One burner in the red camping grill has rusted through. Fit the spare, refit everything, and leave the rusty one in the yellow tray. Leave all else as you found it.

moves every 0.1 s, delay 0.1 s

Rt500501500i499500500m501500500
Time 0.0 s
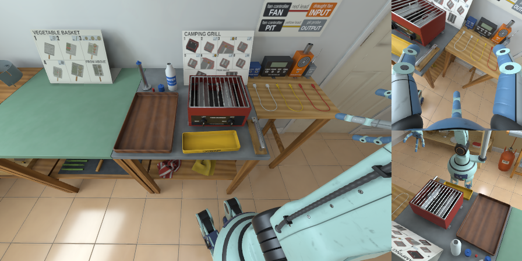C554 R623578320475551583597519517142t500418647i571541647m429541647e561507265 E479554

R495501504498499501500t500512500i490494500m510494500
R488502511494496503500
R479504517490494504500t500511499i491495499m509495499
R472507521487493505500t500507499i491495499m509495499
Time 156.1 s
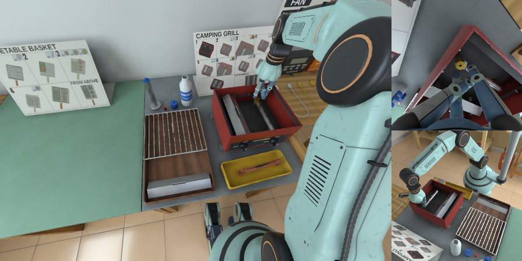C557 R573612374500600500528500404039t500534630i519525657m485508656e559527290 E500557

R499477497500497500500i497490500
R497468492500491500500i498493499
R493468480500479500500
R489473470499469500500i499498499
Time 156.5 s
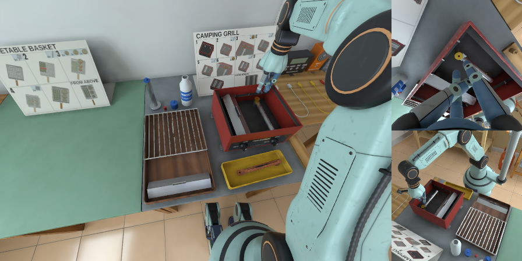C557 R571600370500600501544501410031t500534630i515514656m485508656e558522284 E500557

R490480470499470500500i498498499
R492487477500476500500
R496494488500486500500
hold
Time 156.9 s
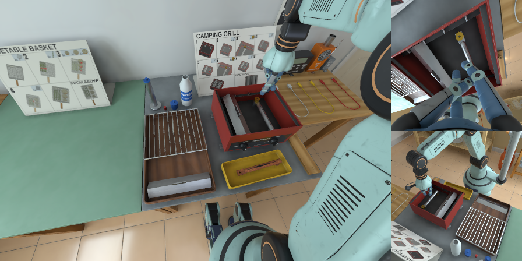C557 R567593360500600501572500431030t500534630i513512655m485508656e556515274 E500557

R500500500499500501500
hold
hold
Rt500499501m499500500
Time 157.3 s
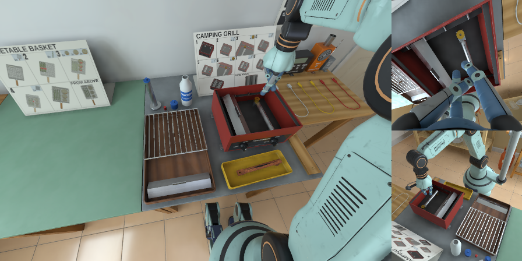C557 R567593360500600500572500431030t500534630i513512655m485508656e556515274 E500557

Rt500485512i509505502m491505501
Rt500454525i528514502m473516501
Rt500424524i547523496m455527495
Rt500404507i549524490m453528490
Ri536518489m465521489
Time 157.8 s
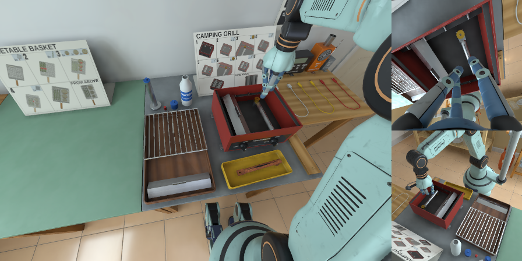C557 R567593360500600500572500431064t500482656i544527656m456525656e556515274 E500557

hold
Rt500476491
Rt500491495m497502499
R498500498500498500500t500501497i496497500m505497500
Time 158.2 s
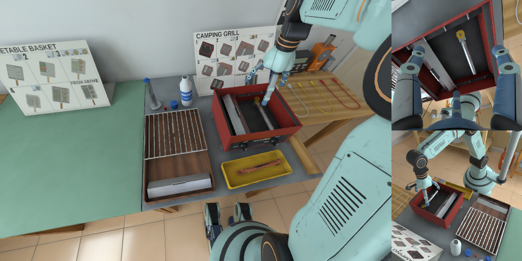C557 R567593360500600500572501431142t500420648i571541647m429541646e556515274 E500557

R488501487500489501500t500512499i490494500m511494500
R477501475500479502500t500514500i490494500
R468500464500471503500t500511500i491495500m509495500
R463501459500466504500t500506500i491495500m510494500
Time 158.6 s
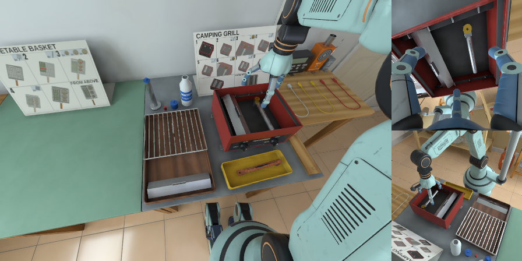C557 R560594353498600500586502448123t500431647i561535647m440535647e554511265 E500557

R461501457500464505500t500504500i490495500m510494500
R461501457501464505500t500504500i491495500m510494500
R461501457502464506500t500506500i491494500m510494500
R460501456502463506500t500507500i491494500m510494500
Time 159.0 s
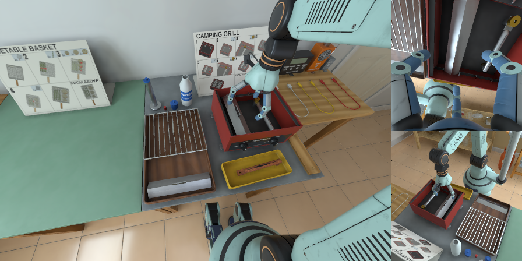C557 R543594334492600500600508499103t500437647i551530647m451529647e552506249 E500557

R460501457502464505500t500508500i490494500m510494500
R461502457503464506500t500508500i490495500m510494500
R462503458503464506500t500508500i490494500m510494500
R461504458504464506500t500508500i489494500m511494500
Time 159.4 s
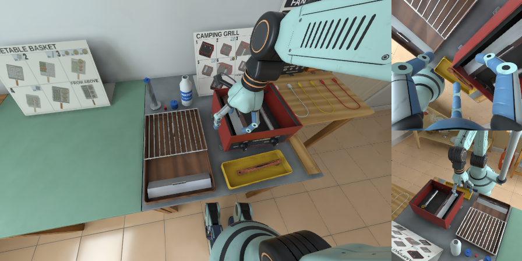C557 R526595316485599498585513552079t500447647i540523647m462522647e556504235 E500557

R462510461505465506500t500509500i489494500m511494500
R463516463505464506500t500511500i489494500m511494500
R463524466505464506500t500512500i489493500m510494500
R464530468506464507500t500513500i495497500m505497500
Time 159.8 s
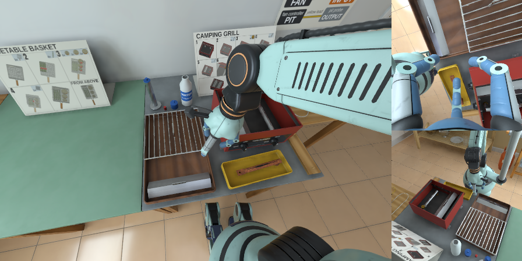C557 R509600299480598497545512588052t500458647i527516647m475515647e561504231 E500557

R465533469507465507500t500513500i495497500m504497500
R467533471507467507500t500513500i496498500
R473527477506473506500t500503499i493496498m506497498
R481519484504481504500t500505500i498499500m501500500
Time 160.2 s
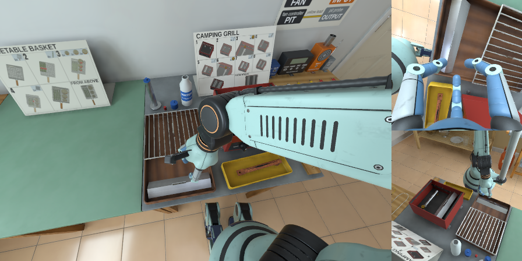C557 R494614286474596495496504600033t500474647i521512647m479511647e560504237 E500557

R490510492502490503500t500503500
Ri501501500
hold
R500500500
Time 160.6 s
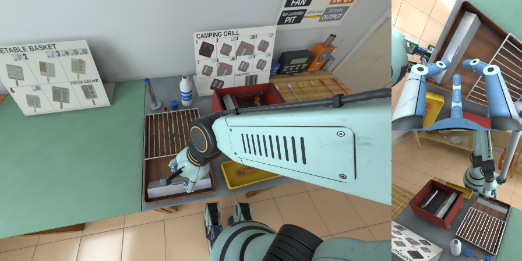C557 R490618283471596495483500599029t500477647i519511647m481511647e559504239 E500557

hold
hold
R495512500
R491524499
R490530499
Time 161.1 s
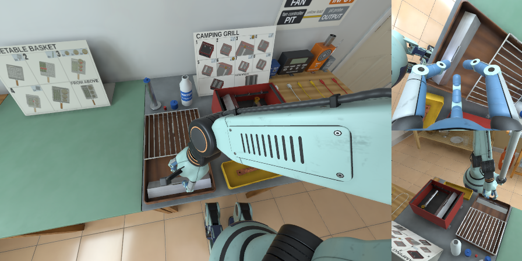C557 R489621283471596495483500599029t500477647i519511646m480511647e555505243 E500557

R491527498501501500500
R493521498501501500500
R496515499
R497512500
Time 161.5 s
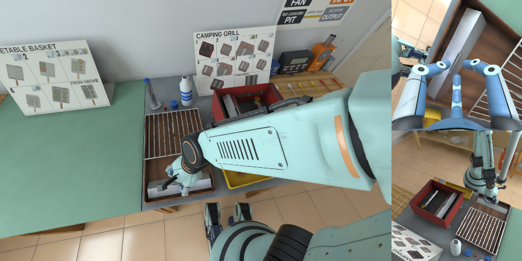C557 R486632282472596495484500599029t500477647i519511646m480511647e549506250 E500557

R497510500
R498506499
hold
hold
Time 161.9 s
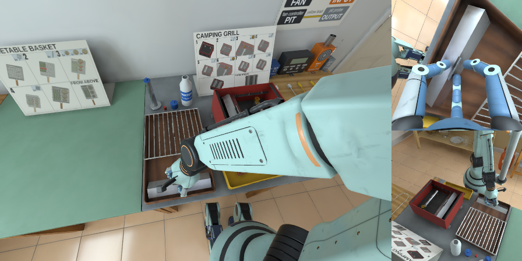C557 R485635282472596496484500599029t500477647i519511646m481512647e546507252 E500557

Rt500507500i496497501m505496500
Rt500512500i490494501m510493500
Ri490494500
Rt500504498i495497498m505496498
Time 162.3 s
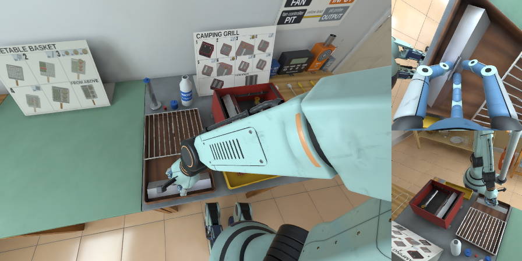C557 R485635282471596496484500599013t500485648i513507648m488508647e546507252 E500557

Rt500506496i494496495m506495495
Rt500509494i491495493m509493493
hold
Rt500506498i495497498m504497498
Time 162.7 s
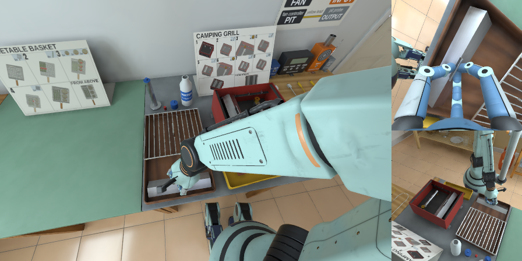C557 R485635282471596496484500599002t500489645i507505643m494505643e546507252 E500557

Rt500504498i499498499m502498499
hold
Rt500505498i498497499
R500498500
R500490500
R500480500
R500472500i497497498m503497499
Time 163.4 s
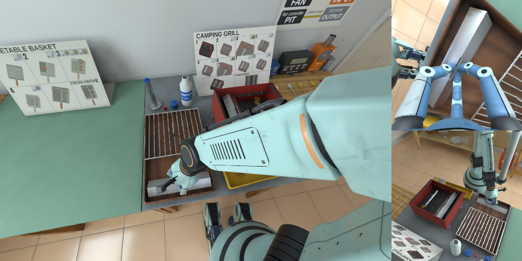C557 R485632282471596496484500599002t500489646i507505644m493505644e550506249 E500557

R500470500t500506497i496497497m504497498
R500480500t500507497i495496497m505496497
Rt500508496i494496496m506495496
Ri493495496m507495496
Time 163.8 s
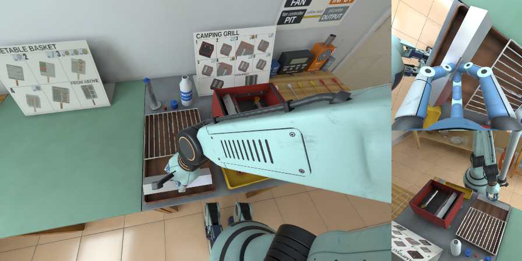C557 R485623282471596496484500599002t500490646i507505644m494505644e555505244 E500557

Rt500508496
hold
hold
R504482503
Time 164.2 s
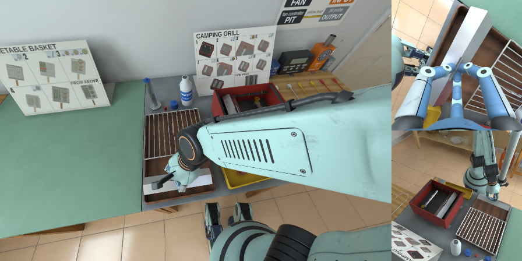C557 R485623282471596496484500599001t500490646i507505644m494505644e554505244 E500557

R509464506
R515451508500501500500
R519447511500503499500
R528453519499509498500
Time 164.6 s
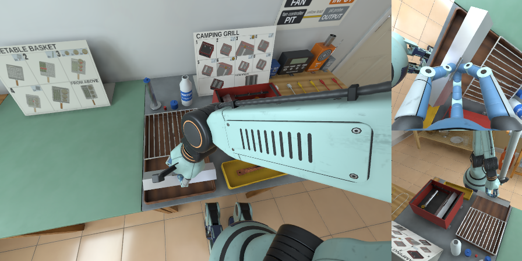C557 R489607285471596496485499599001t500490646i507505644m494505644e564505233 E500557

R537463526499515497500
R543479532499521497500
R547492536500524497500
R549498538500526496500
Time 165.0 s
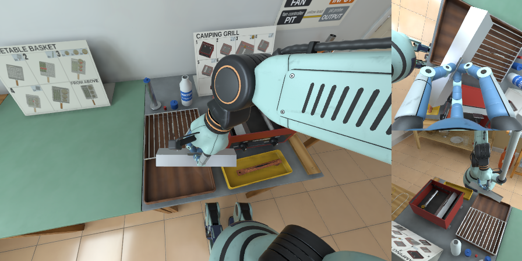C557 R506593297473596502510501600001t500490646i507505644m494505644e564505224 E500557

R549499538500527497500
R550500538500527498500
R549500537501526498500
R549500537502527498500
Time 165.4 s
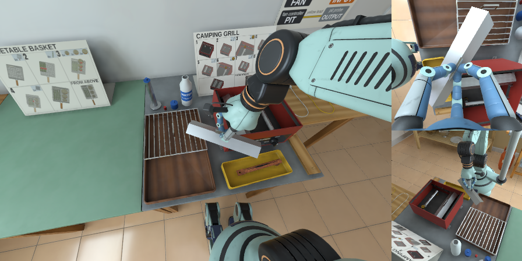C557 R527593313478597510547501589001t500490646i507505644m494505644e555504226 E500557

R549500538502527499500
R549500538502526500500
R549500538503526500500
R549500538503526501500
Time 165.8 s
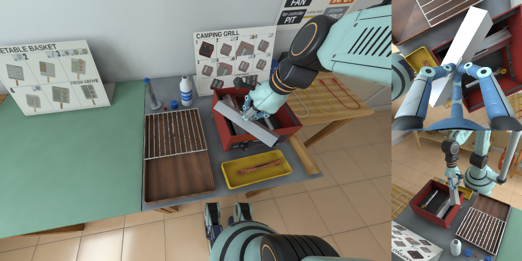C557 R549593329483597520577500564001t500490646i507505644m494505644e551504236 E500557

R549500538503527502500
R549500537503526503500
R545501534504523503500
R533505525503517502500
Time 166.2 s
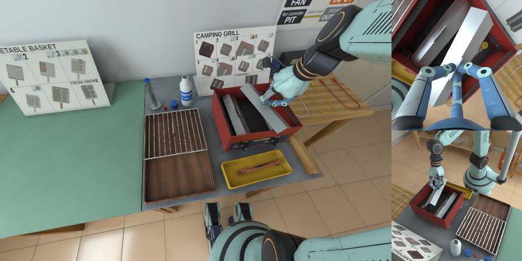C557 R570593345488595529595503531001t500490646i507505644m494505644e553506249 E500557

R520509515502511501500
R509507507
R502502502501502499500
hold
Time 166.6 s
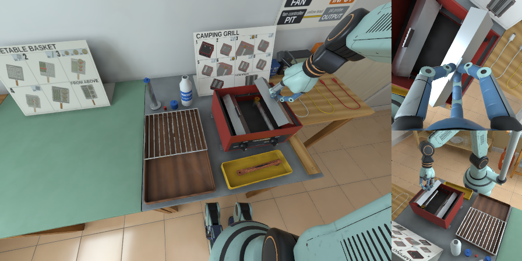C557 R578595351491594532598504518001t500490646i507505644m494505644e555507253 E500557

hold
hold
R501507501500500501500
R502513501500500502500
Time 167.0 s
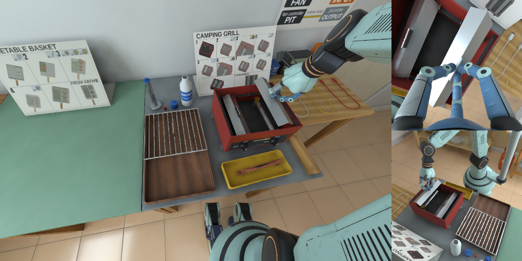C557 R577596351491594533598503518001t500490646i507505644m494505644e555507254 E500557

R502513500499501501500
R501510499498501499500
R499510499497500497500
R498511500496500494500
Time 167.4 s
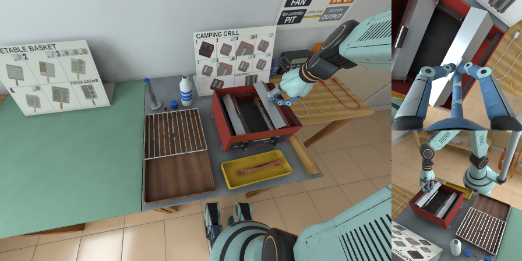C557 R578601351491595531599504517001t500490646i507505644m494505644e556508256 E500557

R497513501498500491500
R496513500501500490500
R497507500501500493500
hold
